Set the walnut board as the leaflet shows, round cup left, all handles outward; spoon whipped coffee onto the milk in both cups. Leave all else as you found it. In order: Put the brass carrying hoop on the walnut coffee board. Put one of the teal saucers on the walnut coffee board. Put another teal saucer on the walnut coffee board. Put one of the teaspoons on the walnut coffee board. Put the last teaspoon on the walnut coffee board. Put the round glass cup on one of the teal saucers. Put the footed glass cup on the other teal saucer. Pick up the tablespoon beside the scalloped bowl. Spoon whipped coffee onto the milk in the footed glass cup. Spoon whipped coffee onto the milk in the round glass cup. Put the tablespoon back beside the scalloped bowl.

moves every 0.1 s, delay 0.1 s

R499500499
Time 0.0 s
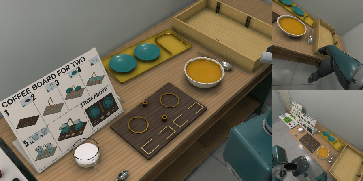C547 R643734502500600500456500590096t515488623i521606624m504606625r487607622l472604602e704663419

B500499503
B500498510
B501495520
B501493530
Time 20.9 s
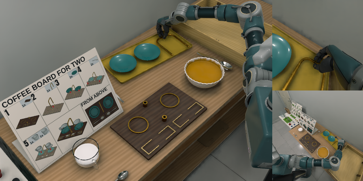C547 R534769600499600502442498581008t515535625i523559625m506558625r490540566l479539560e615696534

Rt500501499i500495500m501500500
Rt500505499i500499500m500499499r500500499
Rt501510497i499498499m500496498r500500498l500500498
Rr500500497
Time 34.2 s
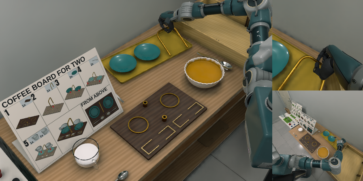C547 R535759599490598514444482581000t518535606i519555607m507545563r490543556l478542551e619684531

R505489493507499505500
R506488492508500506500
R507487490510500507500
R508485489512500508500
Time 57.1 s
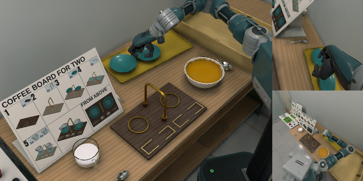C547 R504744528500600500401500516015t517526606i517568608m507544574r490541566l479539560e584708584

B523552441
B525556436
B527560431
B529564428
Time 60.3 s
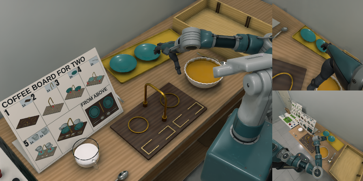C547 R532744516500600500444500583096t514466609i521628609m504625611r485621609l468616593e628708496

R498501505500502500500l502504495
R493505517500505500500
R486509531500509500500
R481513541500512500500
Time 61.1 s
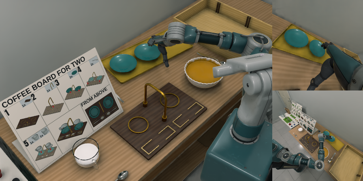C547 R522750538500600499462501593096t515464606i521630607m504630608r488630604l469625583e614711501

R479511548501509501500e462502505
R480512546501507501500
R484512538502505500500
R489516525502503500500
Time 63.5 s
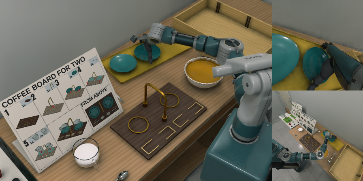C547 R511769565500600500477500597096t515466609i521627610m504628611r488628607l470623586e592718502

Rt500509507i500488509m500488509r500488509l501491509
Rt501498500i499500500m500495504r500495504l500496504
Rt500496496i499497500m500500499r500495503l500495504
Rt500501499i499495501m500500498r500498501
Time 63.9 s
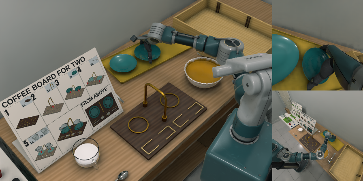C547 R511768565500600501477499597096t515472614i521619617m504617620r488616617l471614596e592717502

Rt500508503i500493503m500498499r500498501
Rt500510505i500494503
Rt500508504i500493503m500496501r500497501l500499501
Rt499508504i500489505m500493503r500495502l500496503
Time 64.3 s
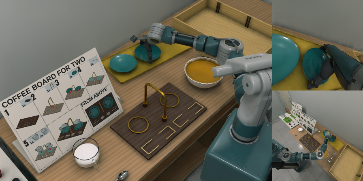C547 R511769565500600500477500597096t516476616i521617617m504616618r488615617l471611598e592717502

Rt498506503i500487506
Rt497506502
hold
Rt496505502r501495502
R501495498
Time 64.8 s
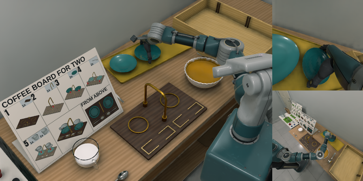C547 R511769565500600501476499597096t517477617i521617618m504616619r487614618l471607601e592717502

R501485496500499500500
R503475489500495500500t496505501i499488504m501494502r501494502
R506470479500490500500t498507502i499488505m501493504l500499501
R509475469500485500500t502512504i500497502m500497502r499501500l500503498
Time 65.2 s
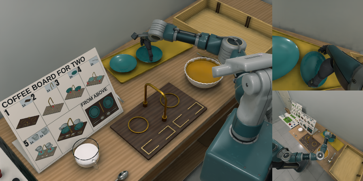C547 R511762562500600500472500596096t513481618i521605623m504610621r488609620l471607601e594716503

R510483464500483500500t502497500i500508498m500503500r499505498
R510492461500481500500t502498500e532494497
R508497467500484500500
R505499482
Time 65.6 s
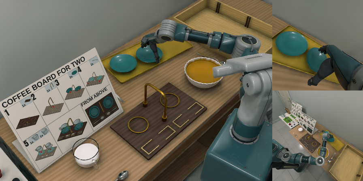C547 R515757548500600501449499586096t515482620i521611622m504611622r487613618l471610599e607713502

R501500494
hold
hold
hold
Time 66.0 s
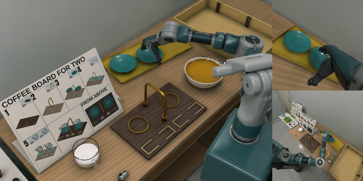C547 R516757546500600500446499584096t515482620i521612621m504612622r487613618l471610599e610713501

R500496501500505500500t500496498i500504497m500504497r500503498l500504497
R499494504500510500500t500491495i500509493m500510493r500508494l500507494
R498496507500515500500t501486492i500513490m500515489r500509493l499511490
R498500509500518500500t501485489i500514489m500510492r500512491l498512487
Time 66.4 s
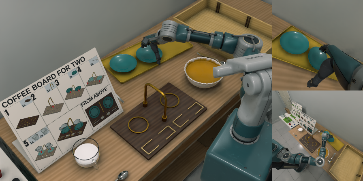C547 R515756547500600500452500588096t515478618i521615619m504616619r487616616l471613596e608712502

R497503511500520500500t499491492i500510492m500509492
R497504513500520500500t499496496r500508494
R498505515500520499500t499499497
R499504515500520499500t500499498
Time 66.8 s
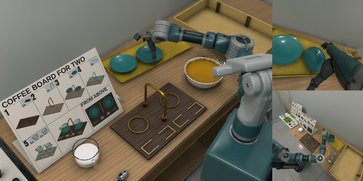C547 R514757553499600500481500598096t515464608i521629607m504629608r487629606l470622587e601713503

R498502514500520500500
R498501513500519500500
R499502511500519500500
R500503509500519500500e478499498
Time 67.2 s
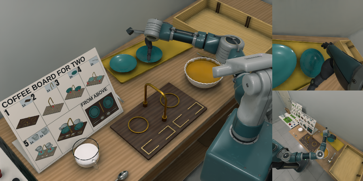C547 R514758559500600500509500600096t515464606i521630607m504630608r487631605l470623586e591714503

R500506506500515500500
R500507504501510499500
R500506501501505499500
R500502500500502500500
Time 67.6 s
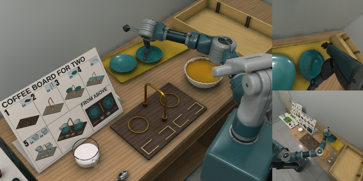C547 R513761562500600500528500596096t515464606i521630607m504630608r487631605l470623586e584714502

hold
hold
hold
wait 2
R500508498
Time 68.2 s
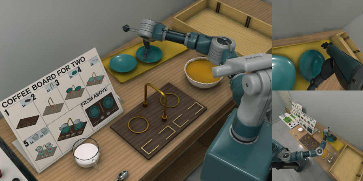C547 R513761562500600500529500596096t515464606i521630607m504630608r487631605l470623586e583715502

R500517499
R500520499
R500516499
R500509498
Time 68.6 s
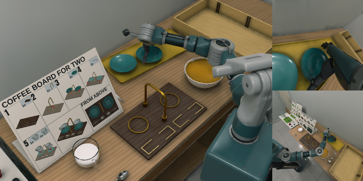C547 R513767562500600500529500596096t515464606i521630607m504630608r487631605l470623586e583717502

hold
hold
R501499499
hold
hold
hold
R501499499
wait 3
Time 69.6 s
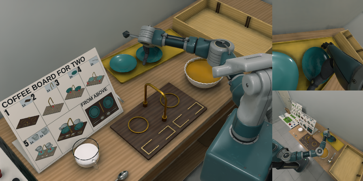C547 R513769562500600500529500596096t515464606i521630607m504630608r487631605l470623586e583718502

Rt500505505i500494505m500495505r500494505l502494506
Rt500511509i500488509m500489509r500488509l502489511
Rt500512510i500488510m500489510r500488510l501489510
Rt500507506i500488509m500488509r500488509l500495504
Rt500498499i501500500m500502499r500497502l500502498
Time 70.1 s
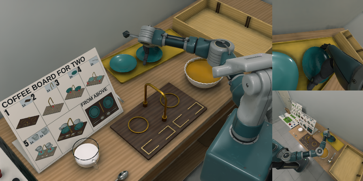C547 R513769562500600500529500596096t515472614i521621615m504620617r487620614l472611597e583718502

Rt500499498i500498500m500503497
Rt500500498i500500498
Rt500508504i500494503m500496502r500497502l500497502
Rt500507504i500495503
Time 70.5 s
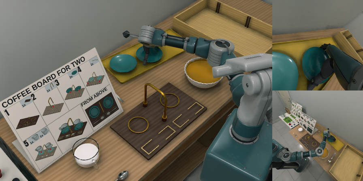C547 R513769562500600500529500596096t515470612i521620615m504621615r487618615l472614595e583718502

Rt500505503
Ri499493503r500498502l500499501
Rt500504502i499492504m500498501r500499500l500499502
Rt500505502i500491504m500497501r500498501
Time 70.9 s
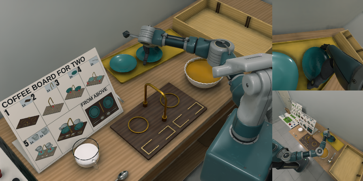C547 R513769562500600500529500596096t515475615i521619616m504617618r487615618l472610598e583718502

R501494498500499500500t499506503i500490505r500497501
R501484496500497500500i500489505m500497501l500499501
R502475492500493500500t497505502i500488506m500496502
R503473485500488500500
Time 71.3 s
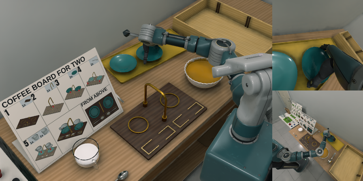C547 R513766562500600500526500597096t516477617i521619616m504616619r487614618l472609599e584717502

R505478480500484500500t497506502i499487505m500496501r501496501e525490503
R505485477500481500500
R505491477500480500500
R505495476500480500500
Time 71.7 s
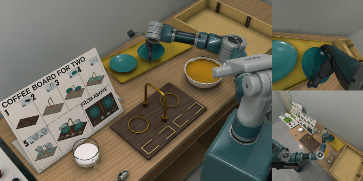C547 R515758554500600500502500600096t515477617i521618617m504616619r487613618l472609599e593714503

R506498475500480501500
R507499474500480501500
R507500473500480500500t498505501i500488505m500496501r501498501
R507501471500480500500
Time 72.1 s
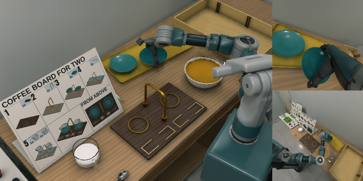C547 R518758544500600500474500597096t515477617i521618617m504616619r487613617l472609599e605714502

R508502467500480500500
R511501462500480500500m500495502r501496501
R513501456500480500500
R515500451500480500500
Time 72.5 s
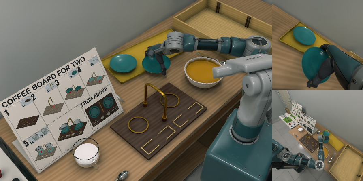C547 R521759530500600501447500585096t516478617i522619617m505616619r488614617l472609599e616713500

R516498450500480500500
R514496453499480500500
R512495458499480500500
R509495463500480500500
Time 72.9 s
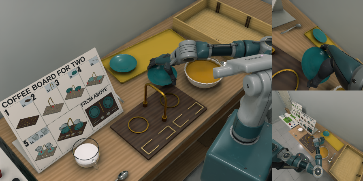C547 R527759511500600500425500567096t516478617i522619617m505616619r488614617l472609599e628711496

R508495466500480500500
R508496468499480500500
R507498470499480500500
R507500471500480500500
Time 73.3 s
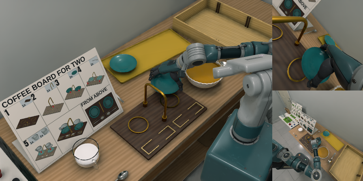C547 R530757497500600500409500542096t516478617i522619617m505616619r488614617l472609599e635710493

R506503473500482500500
R505506475500483500500
R504510480500487500500
R503514487500491500500
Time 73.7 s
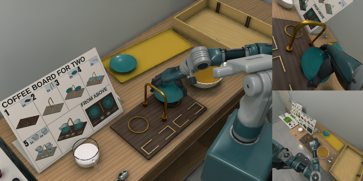C547 R532759487500600500402500518096t516478617i522619617m505616619r488614617l472609599e638709491

R502512492500495500500
R501506496i499486506r501496502
hold
hold
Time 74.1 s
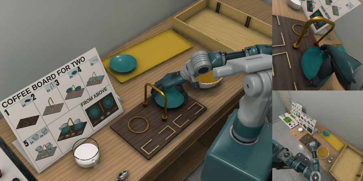C547 R533764485500600500401500511096t516478617i522619617m505616619r488614617l472609599e639709490

hold
Rr501494502
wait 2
R501503500
R503508501
R503509501
R501507500
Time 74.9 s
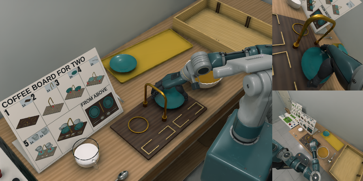C547 R534765485500600500401500512096t516478617i522619617m505616620r488613618l472609599e640709490

R500503499
hold
hold
hold
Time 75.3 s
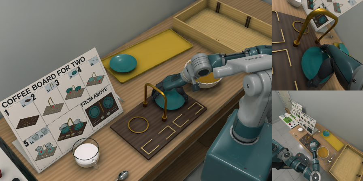C547 R534767485500600500401500512096t516478617i522619617m504616620r488613618l472609599e640709490

hold
R500500498
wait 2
R500501498t501503502i500490504m501496501r501497501
Rt498501501i500497502m500499501r500499501
